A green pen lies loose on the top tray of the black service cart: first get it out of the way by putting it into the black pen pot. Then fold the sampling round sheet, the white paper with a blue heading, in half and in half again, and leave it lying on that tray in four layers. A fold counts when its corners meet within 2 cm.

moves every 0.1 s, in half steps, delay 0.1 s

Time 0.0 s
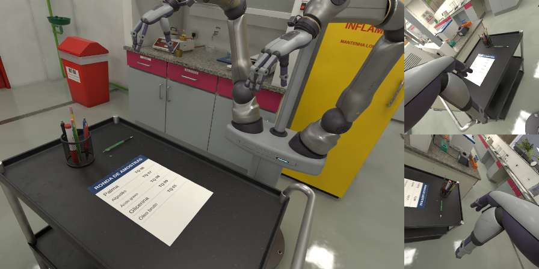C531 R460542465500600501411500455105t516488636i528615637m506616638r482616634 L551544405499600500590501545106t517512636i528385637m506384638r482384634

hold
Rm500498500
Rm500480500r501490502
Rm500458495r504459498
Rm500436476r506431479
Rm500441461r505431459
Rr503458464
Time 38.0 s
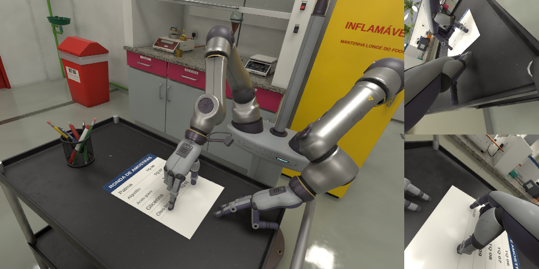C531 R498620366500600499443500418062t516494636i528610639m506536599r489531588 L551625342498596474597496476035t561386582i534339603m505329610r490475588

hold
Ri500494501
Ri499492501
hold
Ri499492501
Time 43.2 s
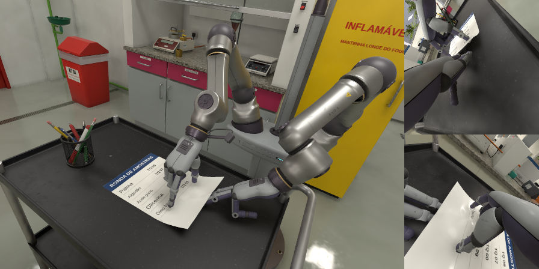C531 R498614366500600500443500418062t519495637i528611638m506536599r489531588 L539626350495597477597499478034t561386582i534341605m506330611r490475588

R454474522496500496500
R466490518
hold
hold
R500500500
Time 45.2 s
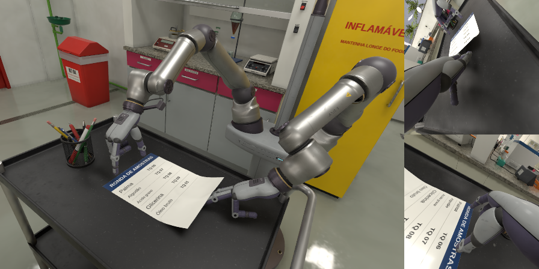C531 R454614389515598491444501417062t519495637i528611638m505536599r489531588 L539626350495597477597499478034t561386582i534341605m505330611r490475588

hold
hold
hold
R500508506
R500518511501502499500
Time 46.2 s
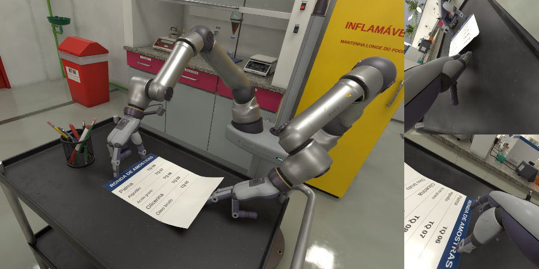C531 R454620391516598491443502418062t519495637i528611638m505536599r489531588 L539626350495597477597499478034t561386582i534341605m505330611r490475588

hold
hold
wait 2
R500506500501500501500
hold
hold
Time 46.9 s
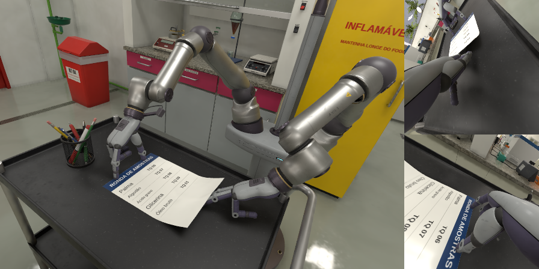C531 R454620391515599492443502418062t519495637i528611638m505536599r489531588 L539626350495597477597499478034t561386582i534341605m505330611r490475588

hold
hold
R501508501
hold
R500508500501500499500
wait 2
Ri500497501
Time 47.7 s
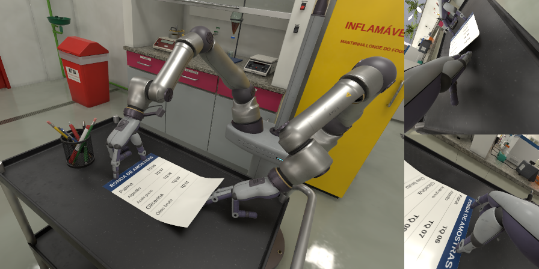C531 R454620391515598492443502418062t519495637i528611638m505536599r489531588 L539626350495597477597499478034t561386582i534341605m505330611r490475588

Ri500500501
L489498503500502500500
L476496508500504500500
L471490513
Ri501507498 L473484516
L473478516500498500500
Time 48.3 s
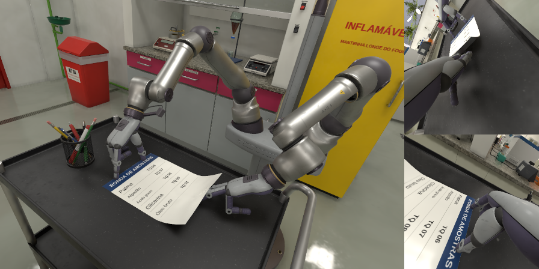C531 R454620391515598492443502418062t519495637i528611638m506536599r489531588 L534623352495597477597499476034t561386582i534341605m506330611r490475588

L475476518500496500500
R501508501 L475476518
Ri500498501 L478476515500498500500
L486484509
Ri499497501 L494494506
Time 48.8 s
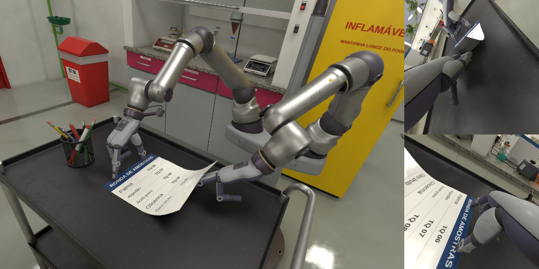C531 R454620391516598493443503418064t519495637i529616637m505536599r489531588 L528617356496597477598499478034t561386582i534341605m506330611r490475588

hold
R501508501i500497501
Ri499496501
hold
Ri499496501 L497498500
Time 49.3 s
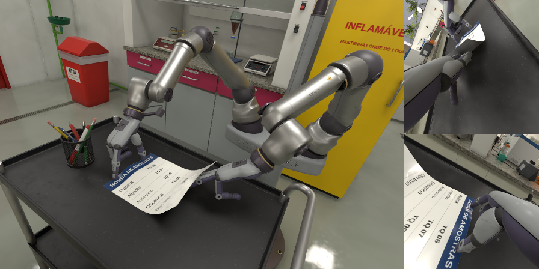C531 R454620391516598492443503418064t519495637i528614637m506536599r489531588 L528617357496597477598499478034t561386582i534341605m506330611r490475588

L490488504499500499500
L482476510497500494500
L476470513496500493500
L476474513496500493500
L486484509
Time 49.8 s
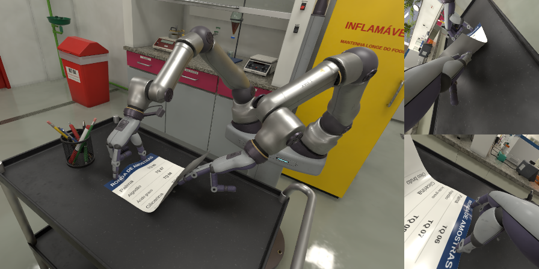C531 R454620391515598492443502418063t519495637i528614637m506536599r489531588 L523611360500597474597494478034t561386582i534341605m506330611r490475588

hold
L500500500
L500500500
L494494503499500499500
L475478512496500493500
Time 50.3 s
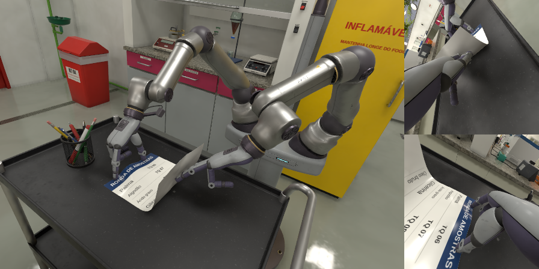C531 R454620391515598492443502418063t519495637i528614637m506536599r489531588 L522610360501596473597493478034t561386582i534341605m506330611r490475588

L461470521493498490500
L475480515
L493494504497500497500
hold
hold
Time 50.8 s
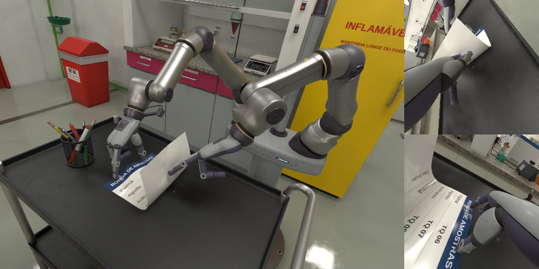C531 R454620391515598492443502418063t519495637i528614637m505536599r489531588 L518606363506595470597487479034t561386582i534341605m506330611r490475588

hold
L476492513496500490500
L451484528490500482500
L440490534485500475500
Ri500496501 L447500530485500475500
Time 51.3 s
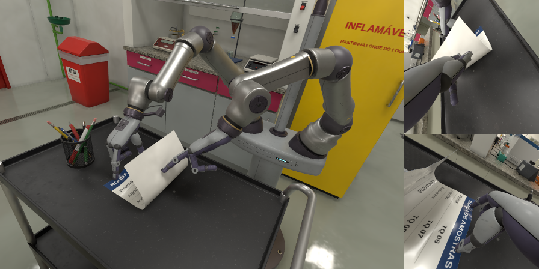C531 R454620391515598492443502418063t520495637i528613637m505536599r489531588 L510604367517592464595475481034t561386582i534341605m506330611r490475588

Ri500497501 L468504519490500485500
Ri499495501 L489502506
Ri499494502
hold
Ri499494502
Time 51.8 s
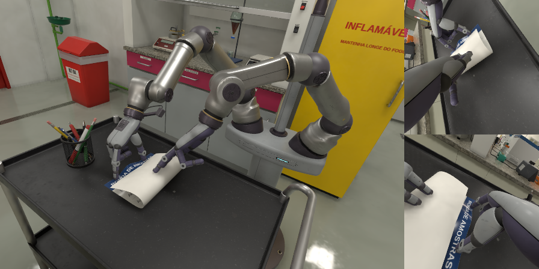C531 R454620391515598492443502418063t519494637i528612638m506536599r489531588 L506604369523589460593468482034t561386582i534341605m505330611r490475588

hold
Ri500500499
Ri500507498
Ri501507497
Ri500501499
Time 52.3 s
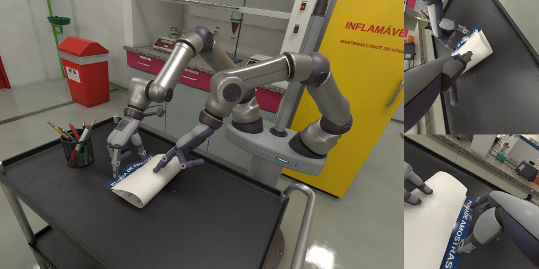C531 R454620391515598492443502418065t520495637i529617637m505536599r489531588 L506604369523589460593468482034t561386582i534341605m506330611r490475588

Ri500497501
Ri499494502
hold
hold
hold
Ri500497501
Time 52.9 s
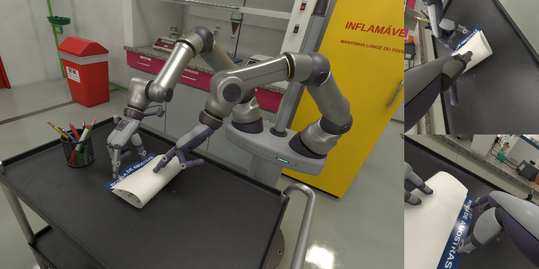C531 R454620391515598492443502418064t520494637i528614637m505536599r489531588 L506604369523589460593468482034t561386582i534341605m506330611r490475588

Ri500499500 L496504502499502499500
Ri500501499 L490512504497504494500
Ri500499500 L486516506496504493500
Ri499496501 L485516507497504494500
L483514509497502494500
L483512509497502497500
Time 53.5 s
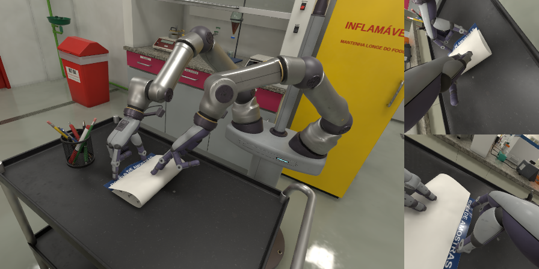C531 R454620391516598492443503418064t520494637i528614637m505536599r489531588 L503608371526586457591462480034t561386582i534341605m505330611r490475588

L487510507499502499500
hold
hold
hold
hold
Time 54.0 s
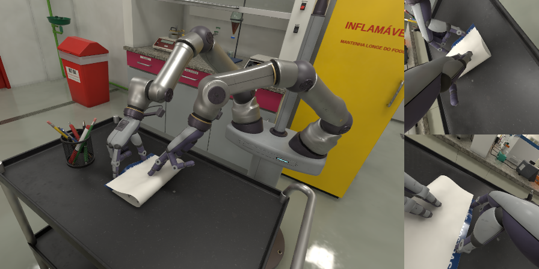C531 R454620391515598492443502418064t520494637i528614637m506536599r489531588 L501609372527586456590462480034t561386582i534341605m506330611r490475588

R499494504
R497480506
R494466506500502500500 L496502502
R494462503 L492502503
R497476503 L489502506
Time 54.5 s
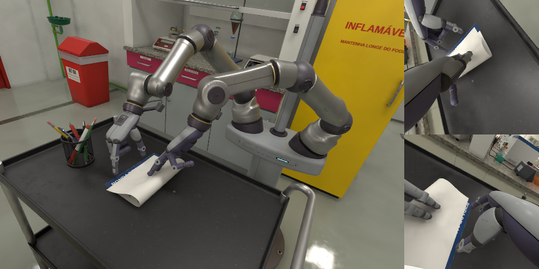C531 R453613392516598492442503418062t519495637i528611638m505536599r489531588 L500609372527586456590462480034t561386582i534341605m505330611r490475588

hold
hold
hold
R499494499 L493500504
R499490499 L487500507
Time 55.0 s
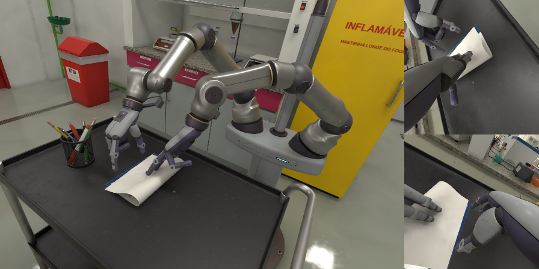C531 R453613392516598492442503418061t519495637i528611638m505536599r489531588 L499609373526586456590462480034t561386582i534341605m505330611r490475588

R499494499500498500500 L492502506
R501498499
R500500500500500500500
hold
R500500500
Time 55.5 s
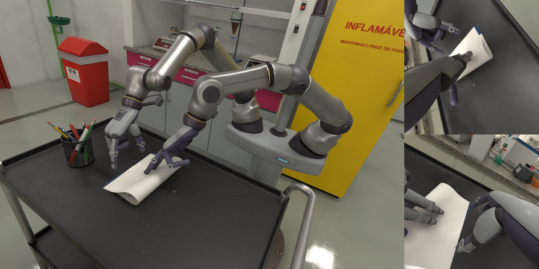C531 R452612392516598492443503418061t519495637i528611638m505536599r489531588 L498610373527586456590462480034t561386582i534341605m505330611r490475588

hold
L500500500500504500500
L500500500500508500500
L500500497500508500500
L500500497500508500500
hold
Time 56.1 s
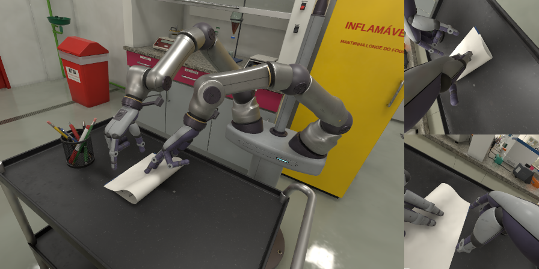C531 R452612392516598492443503418061t519495637i528611638m506536599r489531588 L498610373524586455589462475034t561386582i534341605m506330611r490475588

hold
hold
R511510497500502500500
R520520494500504500500
R520526494
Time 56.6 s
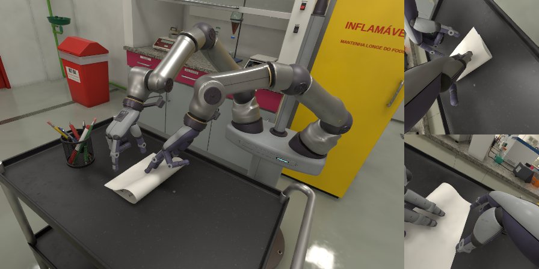C531 R455614391516598492442503419061t519495637i528611638m505536599r489531588 L498610373524586454589462474034t561386582i534341605m505330611r490475588

R513528495500502500500
R508530497
R503526500
R501516501
hold
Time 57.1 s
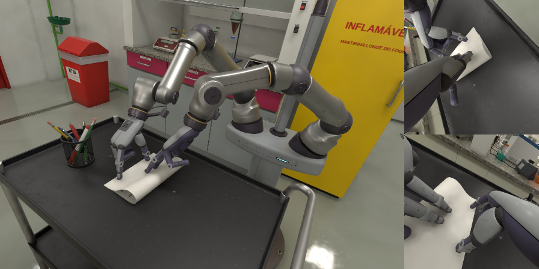C531 R457620391515598492441502419062t519495637i528611638m506536599r489531588 L498610373524586454589462474034t561386582i534341605m506330611r490475588

hold
hold
R500506500
R500508500
hold
R501508501
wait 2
L511506491
R501510501 L521510484501500501500
L525512480503498503500
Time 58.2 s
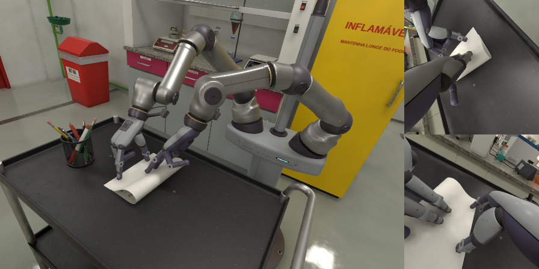C531 R457620390515598491441502419062t519495637i528611638m506536599r489531588 L499610372524586454589462474034t561386582i534341605m505330611r490475588

L526512481
L529510481501496501500
L528510482500494503500
L528512482502494504500
L524514484503496503500
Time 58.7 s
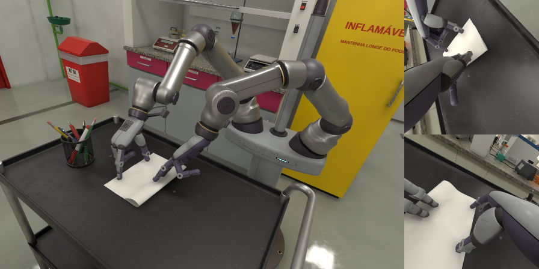C531 R457620390515598491441502419062t519495637i528611638m505536599r489531588 L506613367523587456590465477034t561386582i534341605m505330611r490475588

L518518487501496501500
L511520491501498501500
L507514496
hold
hold
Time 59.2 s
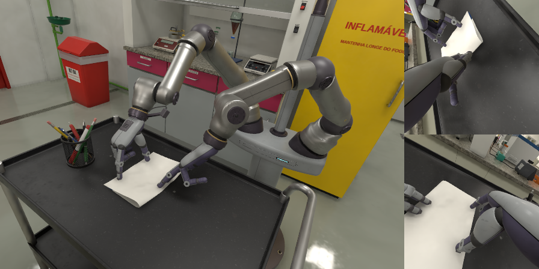C531 R457620390515598491441502419062t519495637i528611638m506536599r489531588 L510616365521589459592468477035t561386582i534339602m505328609r490475588

Li500501502
L501502499
L497478494
L487456488498498496500
L470462471499496499500
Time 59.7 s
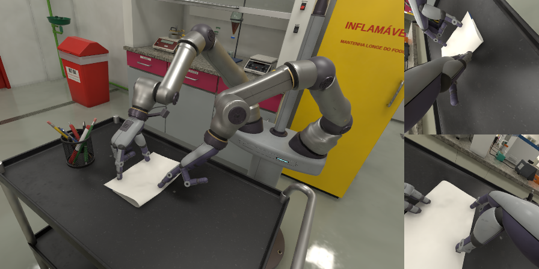C531 R457620390515598491441502419062t519495637i528611638m505536599r489531588 L509613363522588459592467478034t561386582i534340604m505330610r490475588

L457486456500494500500
L464502457
L483506478
hold
L499498499
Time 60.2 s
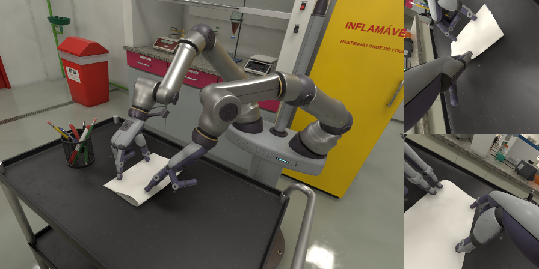C531 R457620390515598491441502419062t519495637i528611638m505536599r489531588 L503611356523588460592467480034t561386582i534340604m505330610r490475588

hold
hold
L491504486500498500500
L484510473501498501500
L495522476
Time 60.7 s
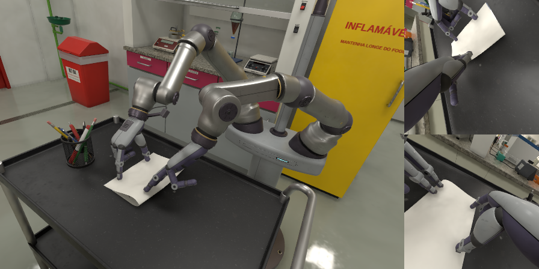C531 R457620390515598491441502419062t519495637i528611638m506536599r489531588 L501611353523589460593468481034t561386582i534340604m505330610r490475588

L510530484
L511530491
L504530498
L500518500
hold
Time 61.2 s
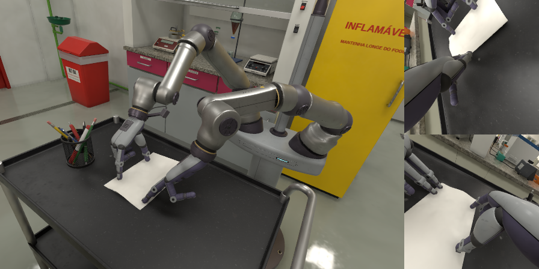C531 R457620390515598491441502419062t519495637i528611638m506536599r489531588 L502617350521589460593470481035t561386582i534339603m506329609r490475588

hold
L503512503
hold
hold
L506482508
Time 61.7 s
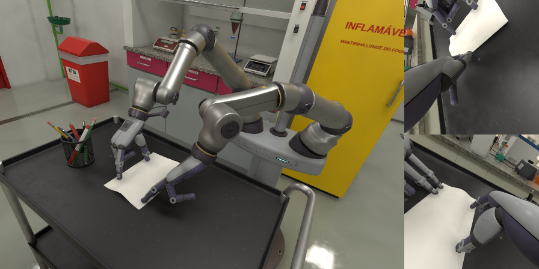C531 R457620390515598491441502420062t519495637i528611638m505536599r489531588 L502617350520590461594471481035t561386582i534339603m505329609r490475588

L510456518
L518460536
L527484553
L531496563
L528498555
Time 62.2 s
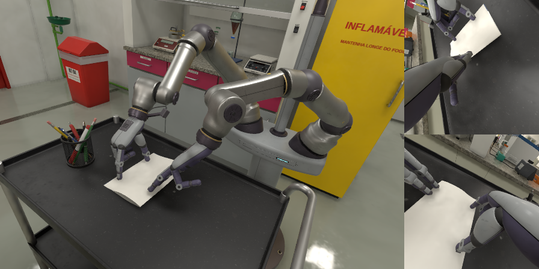C531 R457620390515598491441502419062t519495637i528611638m505536599r489531588 L506611360523589460593468481034t561386582i534340604m505330610r490475588

L516500527
hold
L499500499
L499500499500498500500
hold
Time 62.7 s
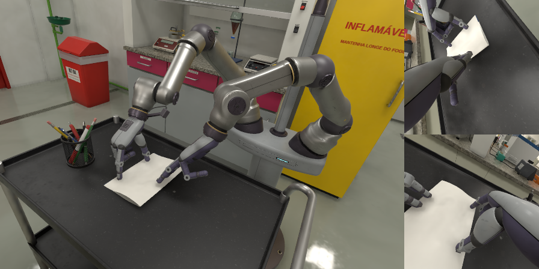C531 R457620390515598491441502419062t519495637i528611638m506536599r489531588 L509610365523589460593468481034t561386582i534340604m505330610r490475588

L500500500
L500500500
L503500508
L509500520
L518498536
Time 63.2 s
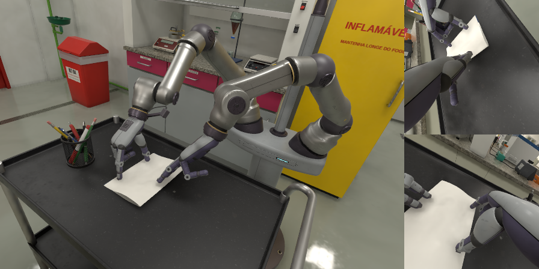C531 R457620390515598491441502419062t519495637i528611638m505536599r489531588 L510610367523589460593468482034t561386582i534340604m506330610r490475588

L528498555
L533500561
L534508554
L532520533
L526530508
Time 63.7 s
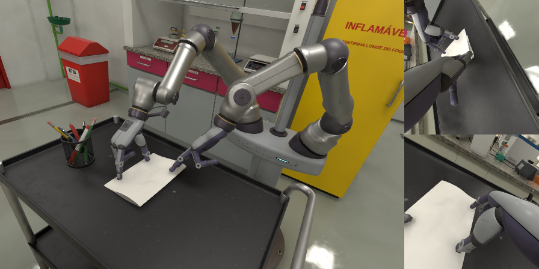C531 R457620390515598491441502419062t519495637i528611638m505536599r489531588 L518612380523589460593468482034t561386582i534340604m506330610r490475588

L514534494
L504532496
L501522499
hold
hold
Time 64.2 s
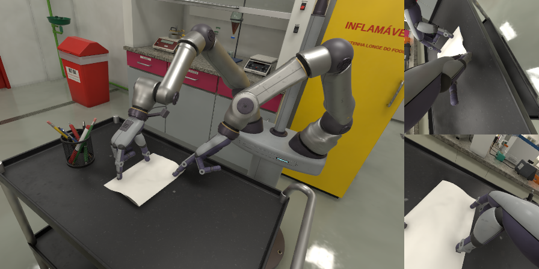C531 R457620390515598491441502420062t519495637i528611638m506536599r489531588 L520617380520590461594471482035t561386582i534339603m506329609r490475588

R500512500
hold
R501510501
hold
hold
hold
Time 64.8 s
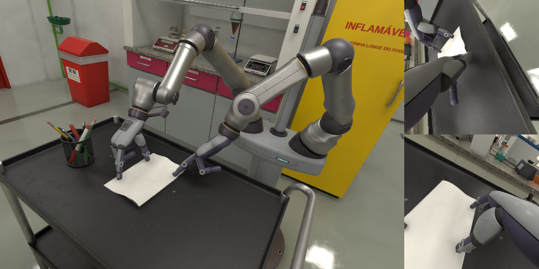C531 R457620390515598491441502420062t519495637i528611638m505536599r489531588 L520617380520590461594471481035t561386582i534339603m506329609r490475588

hold
L501484499
L497460494
L480460481
L465478467
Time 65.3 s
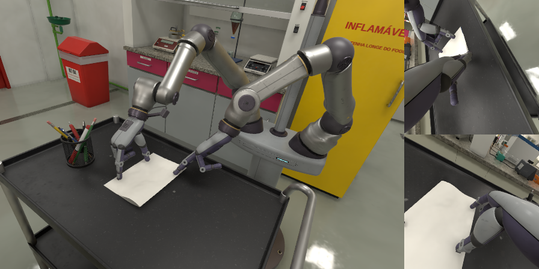C531 R457620390515598491441502420062t519495637i528611638m505536599r489531588 L518611378522589460593469482034t561386582i534340604m506330610r490475588

L457492459
L465496464
L483500481
hold
hold
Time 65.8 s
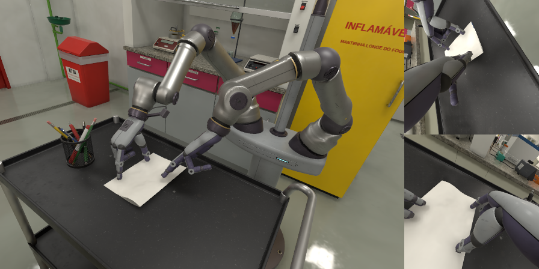C531 R457620390515598491441502419062t519495637i528611638m506536599r489531588 L512610371523589460593468482034t561386582i534340604m506330610r490475588

L496500496
L493500490
L491508480
L492518473
L501524476
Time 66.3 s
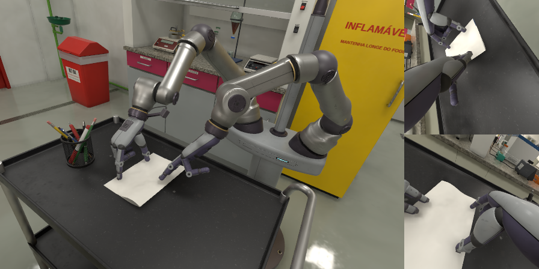C531 R457620390515598491441502419062t519495637i528611638m506536599r489531588 L510612367523589460593468482034t561386582i534340604m506330610r490475588

L511526486
L511530491
L508530494
L506522497
hold
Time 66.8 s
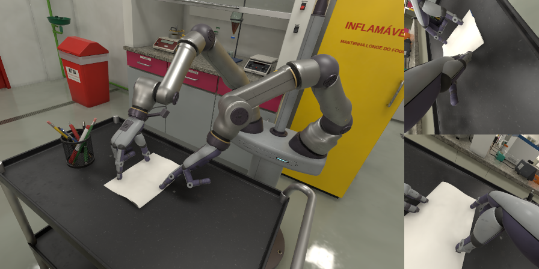C531 R457620390515598491441502420062t519495637i528611638m505536599r489531588 L512617364520590460594471481036t561386582i534338602m506328608r490475588

hold
hold
hold
L500488497
L493466490
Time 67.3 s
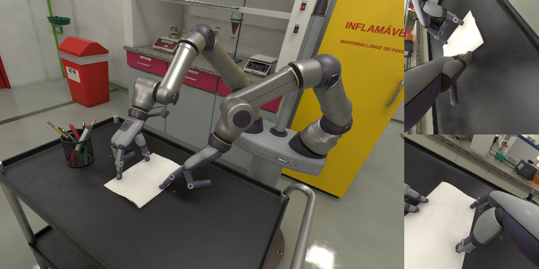C531 R457620390515598491441502420062t519495637i528611638m505536599r489531588 L512617364520590461594471481035t561386582i534339603m506329610r490475588

L474464478
L461478466
L458490460
L461492463
L474494478
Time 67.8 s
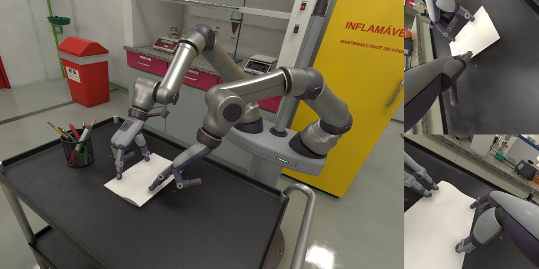C531 R457620390515598491441502419062t519495637i528611638m506536599r489531588 L503611356523589460593468482034t561386582i534340604m505330610r490475588

hold
hold
hold
L497500497
L496500493
L491506483
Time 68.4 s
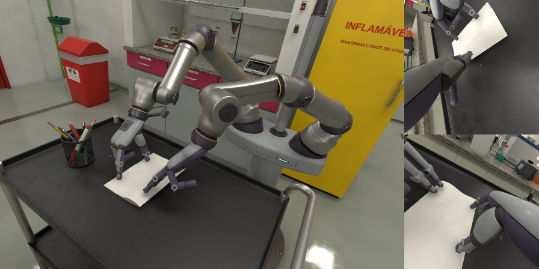C531 R457620390515598491441502420062t519495637i528611638m506536599r489531588 L502611355523589460593468482034t561386582i534340604m506330610r490475588

L490512476
L498522479
L510524484
L514526488
L510528493
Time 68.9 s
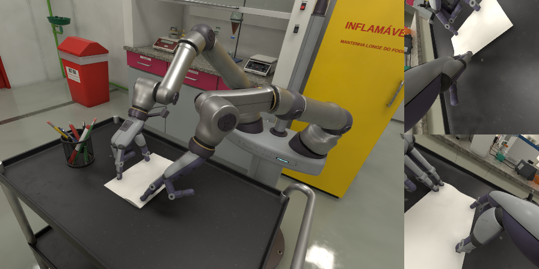C531 R457620390515598491441502420062t519495637i528611638m505536599r489531588 L502615350523589460593468482034t561386582i534340604m506330610r490475588

L506520497
L504516498
hold
L504512501500500494500
hold
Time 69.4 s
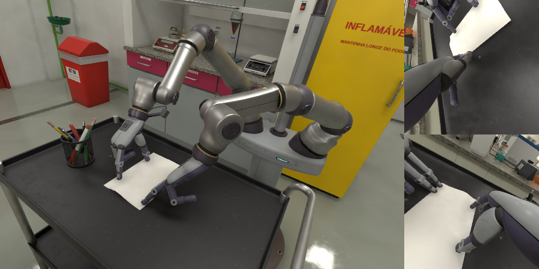C531 R457620390515598491441502420062t519495637i528611638m506536599r489531588 L502617349520590461594471481035t561386582i534339602m505329609r490475588

hold
R500488500
R501474501
R500456500 L504510501
R500446500500498500500
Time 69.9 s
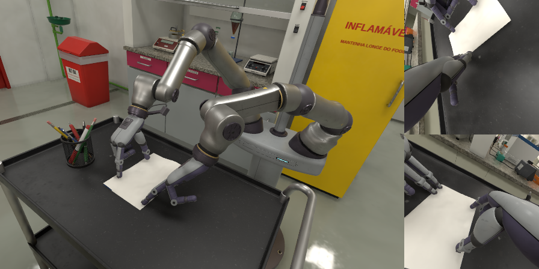C531 R457615391516598492441503419061t519495637i528611638m505536599r489531588 L503617349520590461594471481036t561386582i534339602m506329609r490475588

R504446498499490501500
R506468500500488503500
hold
hold
L500500500500500500500
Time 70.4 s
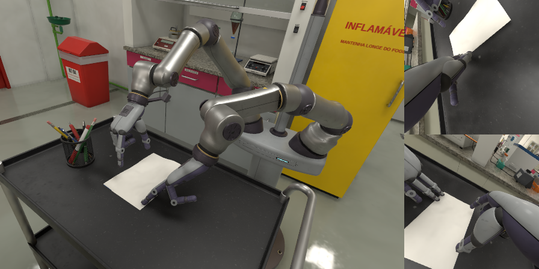C531 R457607391514599493446502416061t519495637i528611638m505536599r489531588 L503617349520590461594471481036t561386582i534339602m505329609r490475588

hold
hold
hold
hold
R503486500500494500500
